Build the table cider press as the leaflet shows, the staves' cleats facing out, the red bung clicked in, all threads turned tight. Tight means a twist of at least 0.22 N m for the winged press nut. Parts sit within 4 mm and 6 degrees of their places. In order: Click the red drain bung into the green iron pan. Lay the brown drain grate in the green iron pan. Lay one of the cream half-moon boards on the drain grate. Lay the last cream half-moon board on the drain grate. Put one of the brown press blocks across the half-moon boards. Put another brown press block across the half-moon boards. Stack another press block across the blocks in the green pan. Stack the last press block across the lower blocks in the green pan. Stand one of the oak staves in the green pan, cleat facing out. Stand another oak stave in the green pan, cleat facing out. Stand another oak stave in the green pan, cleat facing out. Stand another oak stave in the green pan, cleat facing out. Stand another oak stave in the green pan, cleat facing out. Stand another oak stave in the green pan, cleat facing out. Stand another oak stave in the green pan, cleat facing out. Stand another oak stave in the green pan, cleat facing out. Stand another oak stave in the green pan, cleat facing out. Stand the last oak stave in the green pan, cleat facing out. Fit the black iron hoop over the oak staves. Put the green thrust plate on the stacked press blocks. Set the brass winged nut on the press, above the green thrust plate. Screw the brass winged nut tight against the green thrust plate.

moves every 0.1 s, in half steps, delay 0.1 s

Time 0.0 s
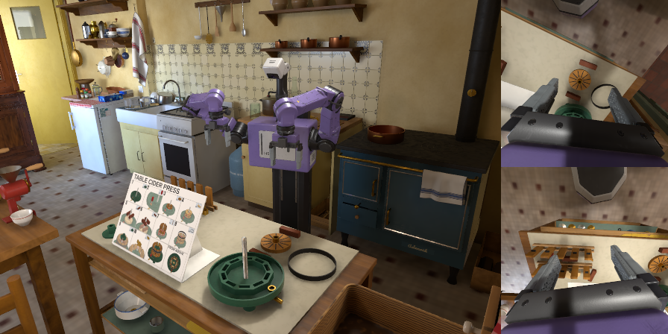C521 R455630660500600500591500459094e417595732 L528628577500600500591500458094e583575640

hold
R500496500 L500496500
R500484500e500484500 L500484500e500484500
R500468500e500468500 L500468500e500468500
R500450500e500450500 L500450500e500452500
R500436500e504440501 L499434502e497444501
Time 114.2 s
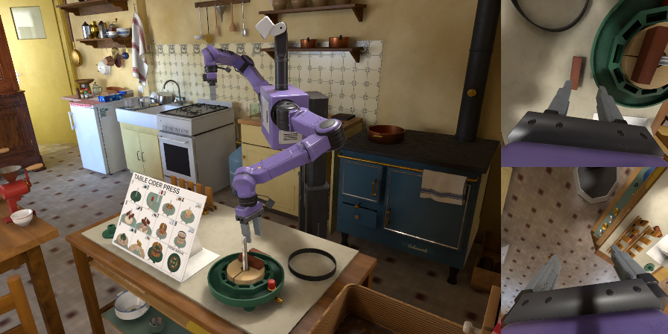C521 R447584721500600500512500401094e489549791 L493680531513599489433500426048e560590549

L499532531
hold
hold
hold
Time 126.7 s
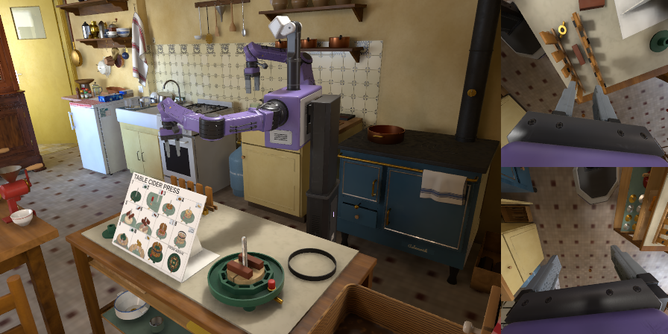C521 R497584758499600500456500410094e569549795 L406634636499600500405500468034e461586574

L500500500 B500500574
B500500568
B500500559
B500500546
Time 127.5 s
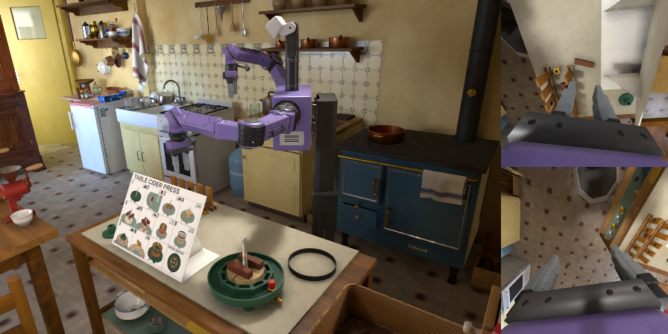C521 R472584735500600500486500401094e530549793 L424634591500600500420500441034e496586549

hold
hold
hold
hold
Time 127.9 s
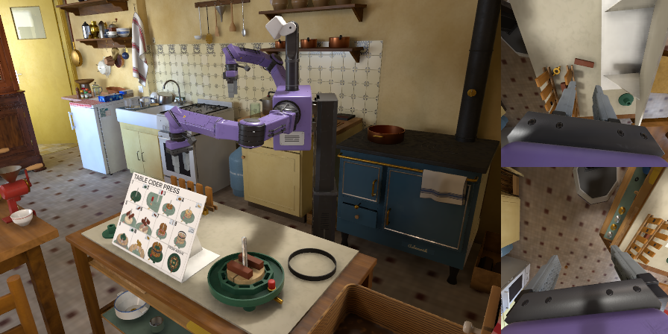C521 R472584735500600500486500401094e530549793 L423635592500600500419500441034e496586549

L496530499500474500500
L491564495500444500500
L486606491500410500500
L480632490500388500514
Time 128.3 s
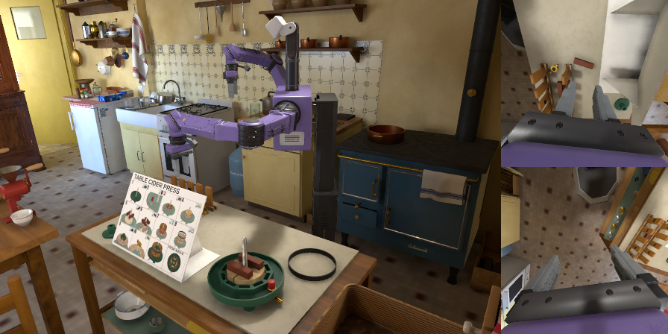C521 R472584736500600500486500401094e531549793 L422642592500600500435500424034e495587550

L478648489500374500500
L476654488499368502500e474532517
L479654487497366501500e468536521
L478652489497368501500e467542525
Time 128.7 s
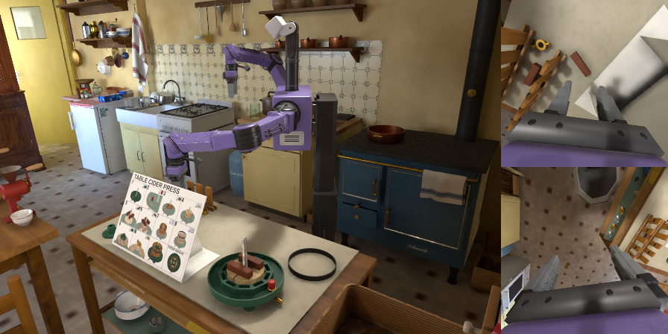C521 R472584735500600500486500401094e531549793 L419666590501600500499500400048e491591552

L482634490499382502500
L486612491499404502500
L492572493499438502500
L495538496499466502500
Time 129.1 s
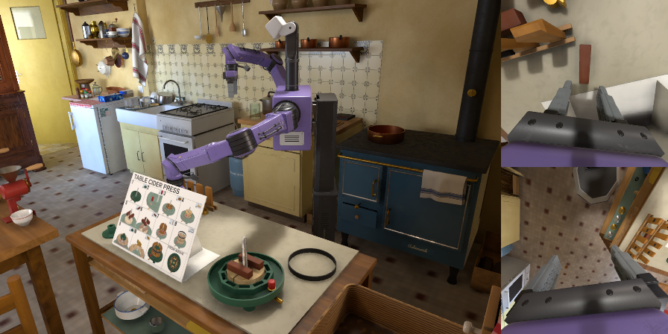C521 R472584735500600500486500401094e531549793 L416683589501600500549499413048e487596555

hold
hold
hold
hold
L500522500
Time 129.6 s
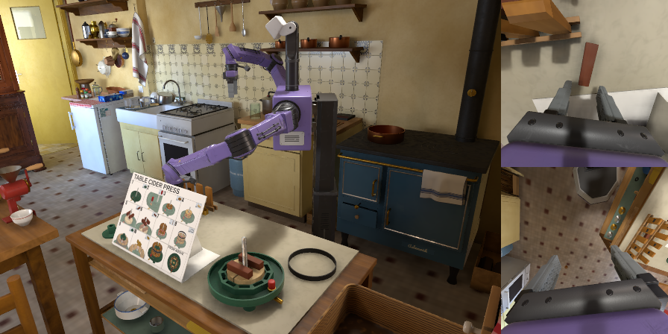C521 R472584736500600500486500401094e531549793 L416686588500600500558500418048e485597557

L499544502
L501564503
L499564502
L500548500
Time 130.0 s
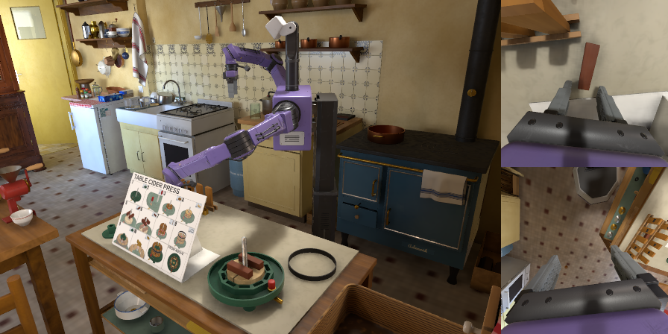C521 R472584735500600500486500401094e531549793 L416693589500600500558500418048e483600559

hold
hold
hold
hold
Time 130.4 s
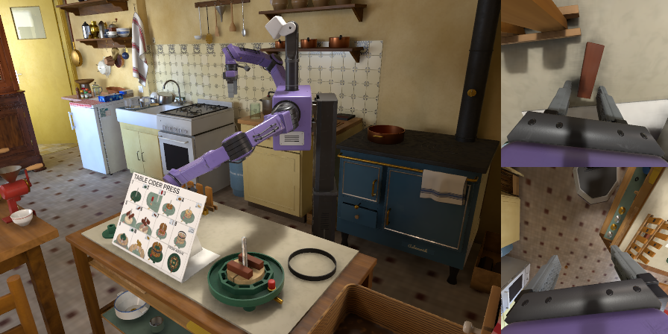C521 R472584735500600500486500401094e531549793 L416698588500600500558500418048e483601560

L500500500502502501460
L500500500502502501460
L500500500500500500467
L500500500500500500500
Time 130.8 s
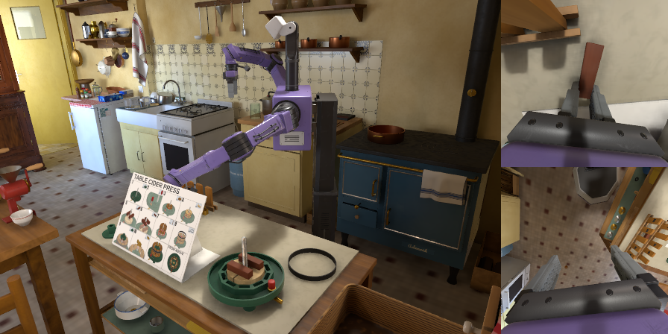C521 R472584736500600500486500401094e531549793 L416698588500600500557500418023e483601560

hold
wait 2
L500466500
L500432500e519478481
L500396500e525466472
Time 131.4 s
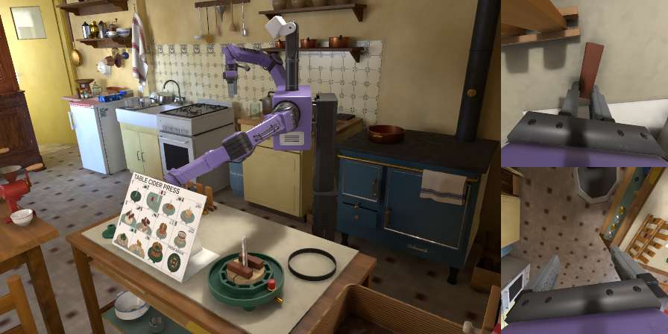C521 R472584735500600500486500401094e531549793 L416696588500600500557500418023e483601559

L499376502e527462473
L499368502e527460475
L500364500e526462479
L501364498
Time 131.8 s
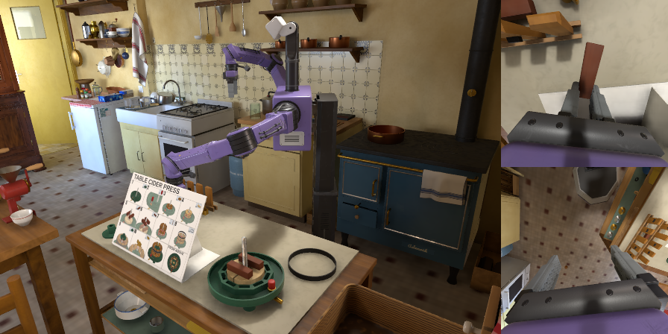C521 R472584735500600500486500401094e531549793 L416674588499600500557501418023e488593554

L504364493
L517368474500498500500
L533374449500496500500
L550386419501492498500
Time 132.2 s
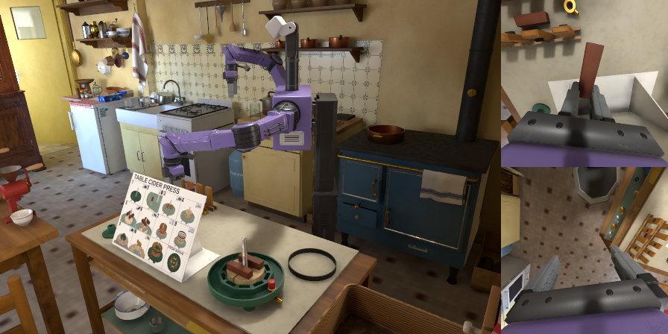C521 R472584736500600500486500401094e531549793 L417656586499600500557501418023e492589552

L563396398501492498500
L571406386501490498500
L573410380499490497500
L575414379499490497500
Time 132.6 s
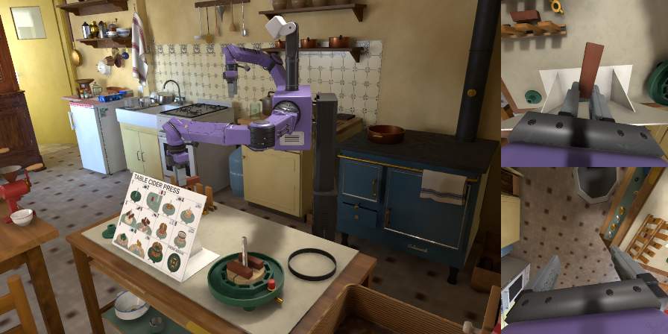C521 R472584735500600500486500401094e530549793 L426639571499600501561501421023e504587545

L576418377499490497500
L580432372501490498500
L583448367501490498500
L585468361501488498500
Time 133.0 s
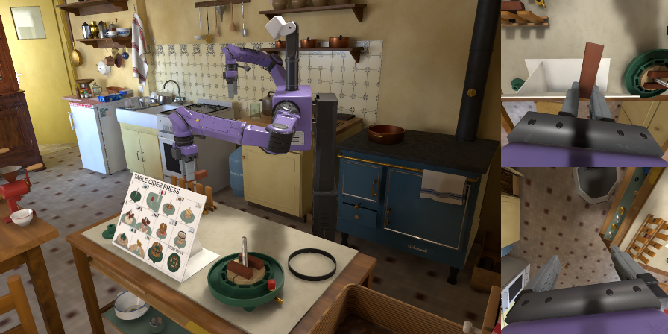C521 R472584736500600500486500401094e531549793 L440626549499600501566501425023e521591541

L586482357498488499500e577520495
L589492356498488499500
L589496356498488499500
L591498357499488497500
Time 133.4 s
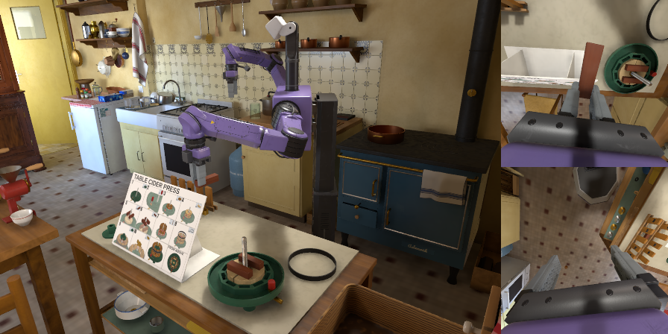C521 R472584735500600500486500401094e531549793 L453624527499600500570501429023e532594540

L589498356499488497500
L589498356500488500500
L588502360500488500500
L583520369500490500500
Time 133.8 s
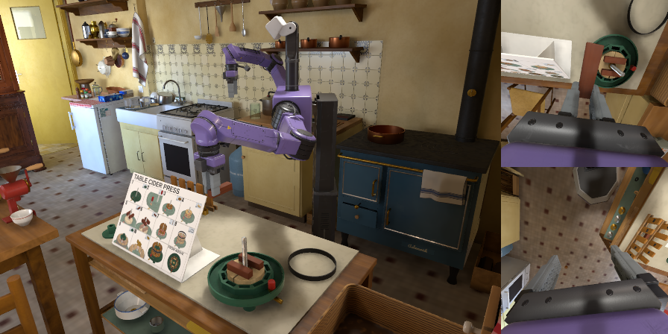C521 R472584735500600500486500401094e531549793 L467623504499600501575501434023e537596541

L573546387498492499500
L550580421498494499500e507532504
L529608455e512544508
L512626481
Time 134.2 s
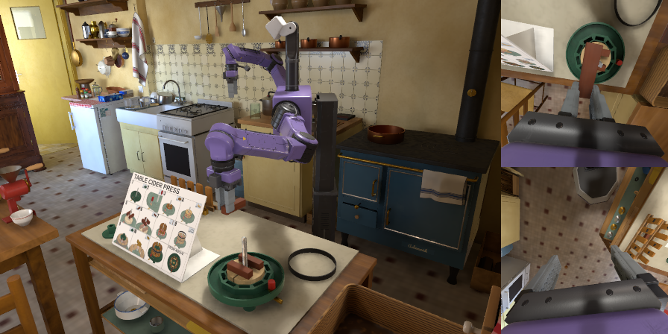C521 R472584735500600500486500401094e531549793 L476631490500600501577501436023e538598541

L504634495
L501636498
L500634500
L502624501e504530508
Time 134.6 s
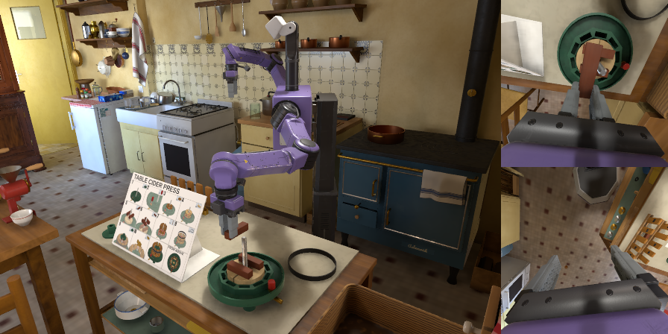C521 R472584735500600500486500401094e531549793 L476654489500600500577500437023e541605543

L500608500e498526506
L500572500
L500540500
hold
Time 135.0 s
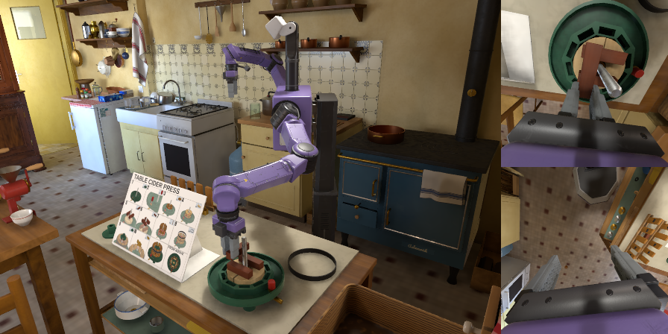C521 R472584735500600500486500401094e531549793 L476668489500600500577500437023e540609543

hold
hold
hold
L500508500
L500516500
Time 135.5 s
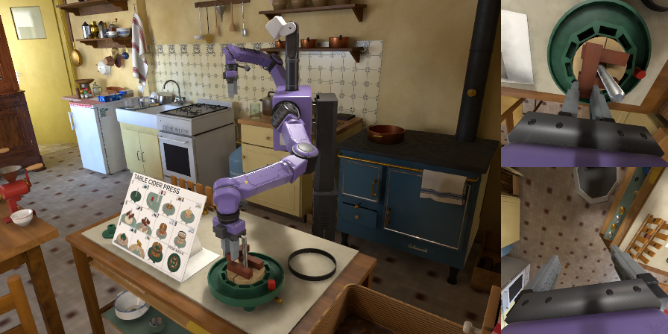C521 R472584735500600500486500401094e531549793 L476669489500600500577500437023e540609543

L500522500
L500522500
L500516500
hold
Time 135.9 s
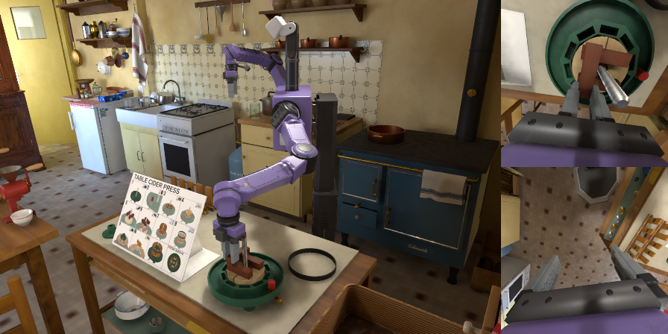C521 R472584735500600500486500401094e531549793 L476672489500600500577500437023e539609543

hold
hold
L498504499
L498500499499500502511
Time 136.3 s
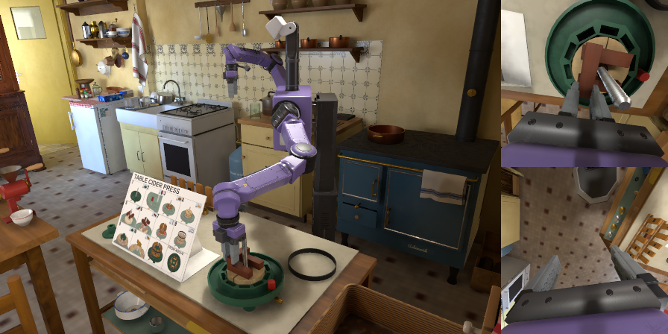C521 R472584736500600500486500401094e531549793 L476672489500600501577500437023e539609543

hold
hold
hold
L502498501
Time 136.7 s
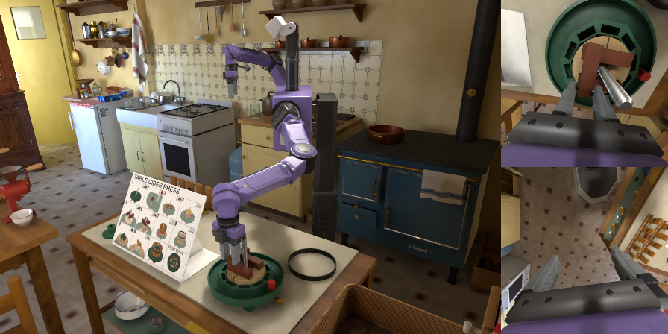C521 R472584735500600500486500401094e531549793 L476672489500600501577501437034e540609543

hold
hold
hold
L500466500
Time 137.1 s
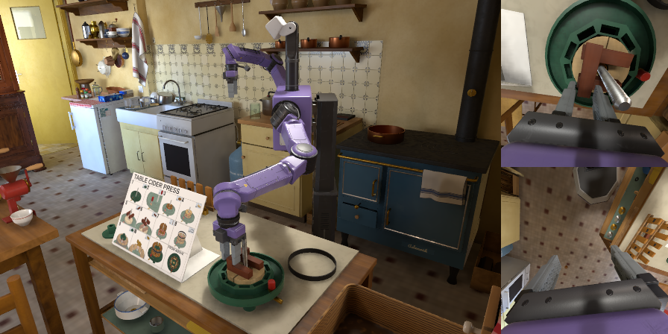C521 R472584735500600500486500401094e531549793 L476672489499600501577501437034e540609543

L500432500500500500540
L498396499500500500540e503484497
L500378500500500500540
L499370502500500500522
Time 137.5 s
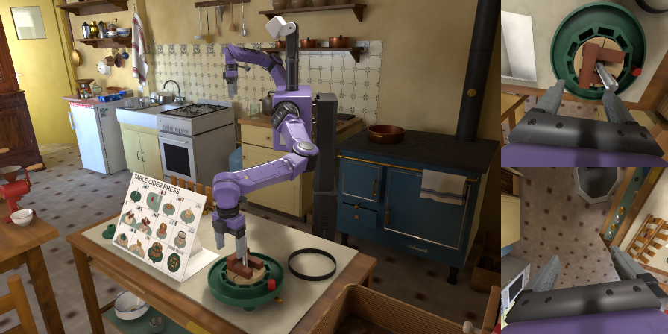C521 R472584735500600500486500401094e530549793 L476662489499600500577501437083e541607543

L500366500
L499366502
L495366509501504498500
L484384537501522498500
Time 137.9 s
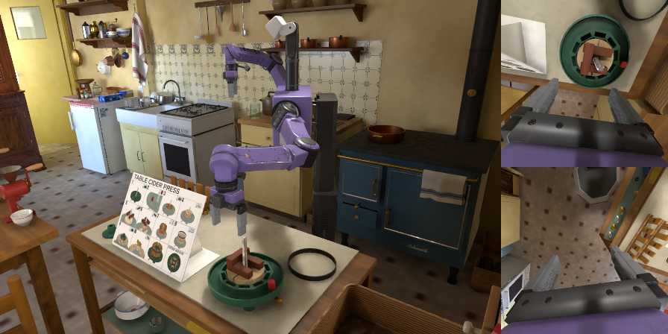C521 R472584735500600500486500401094e530549793 L476638489499600500577501436094e540601542

L467408571501544498500e494484498
L453442609499566497500
L442470633500580500500
L437490648500588500500
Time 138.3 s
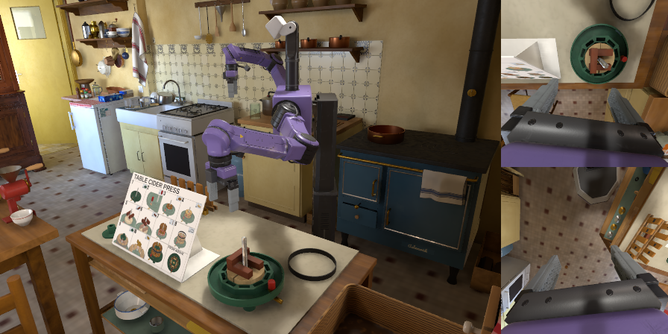C521 R472584735500600500486500401094e530549793 L470626503500600500556500417094e540599541

L437500654503592499500
L437504656503594499500
L436504658503594499500
L434506658503594499500
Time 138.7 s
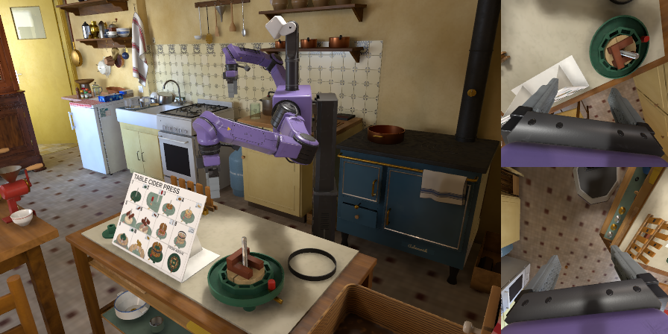C521 R472584735500600500486500401094e530549793 L460626526500600500510500400094e538599541

L434504658503594499500
L434508658503594499500
L437514656502594501500
L437526654502592501500
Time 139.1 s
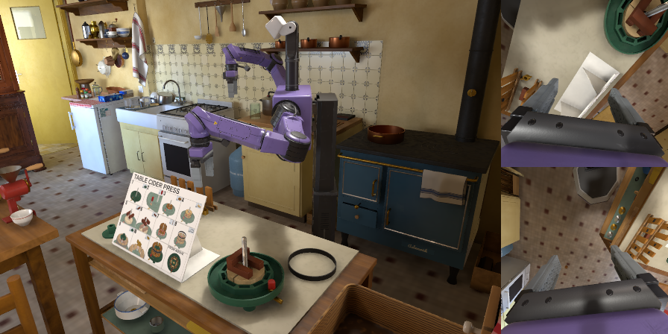C521 R472584735500600500486500401094e530549793 L450627551501600499460500408094e530596541

L438540650502590501500
L440554647502588501500
L440566645502586501500
L441572643502586501500
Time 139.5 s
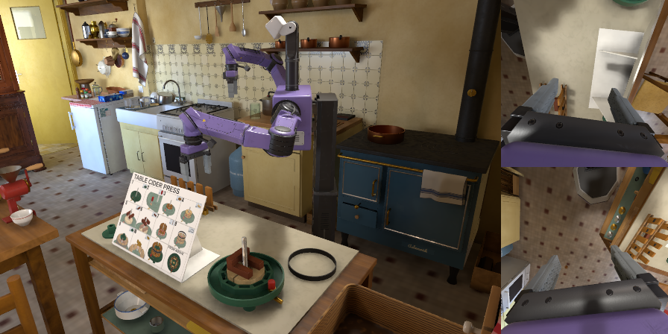C521 R472584735500600500486500401094e530549793 L442633571501600499426500433094e520592541

L441574641502584501500
L442574639502584501500
L442574639502584501500
L441576641502584501500
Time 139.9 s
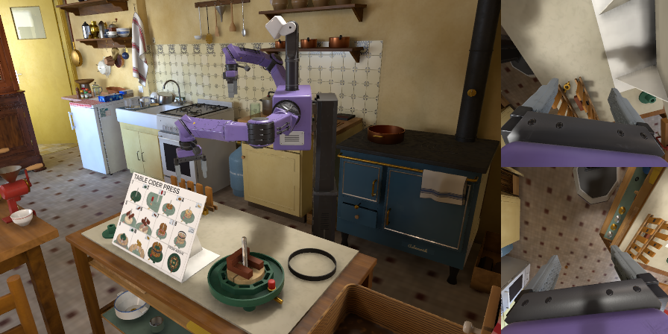C521 R472584735500600500486500401094e530549793 L431646595501600499403501477094e499583548

L443576642502584501500
L443576642503584503500
L441576641503584503500e393518594
L442578639503584503500
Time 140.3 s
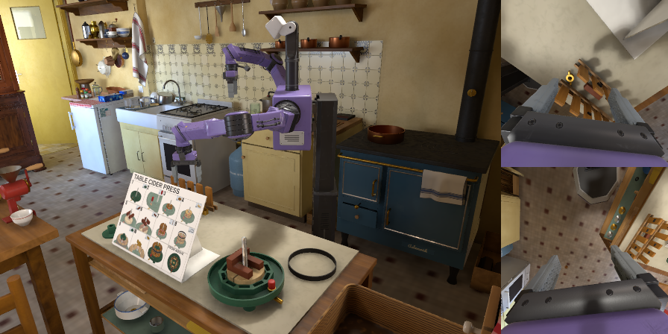C521 R472584736500600500486500401094e530549793 L422657617501600499403501522094e481581561

L446584632502580501500
L458600606502564501500
L470614575502544501500
L483618541501524503500e471558552
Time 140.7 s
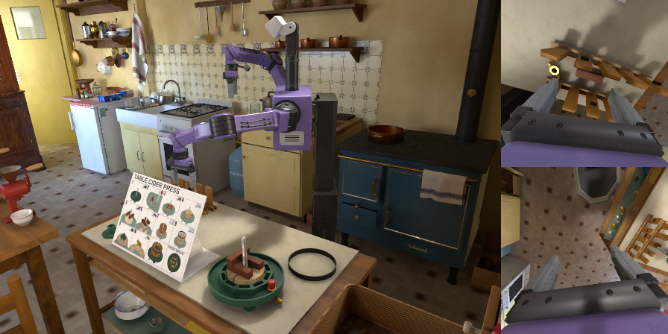C521 R472584736500600500486500401094e531549793 L415672635501600499417501556094e468588577

L492608518e483558534
L498576506
hold
hold
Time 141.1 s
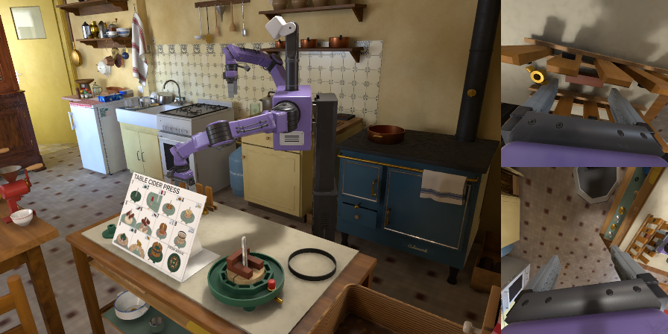C521 R472584735500600500486500401094e531549793 L414685637500600500420500560094e466595581

L500504500
hold
hold
L500524500500502500500
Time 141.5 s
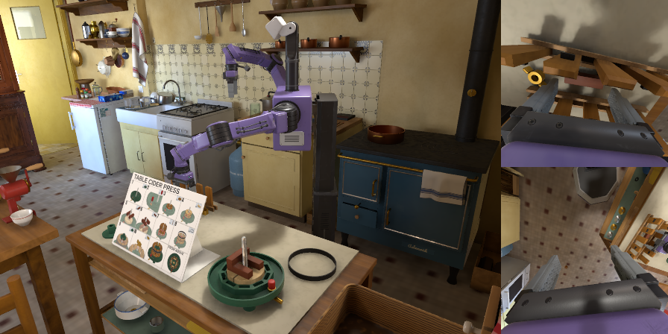C521 R472584736500600500486500401094e531549793 L414686637500600500420500560094e466595581

L500546500500504500500
L500564500
L500564500
L500548500
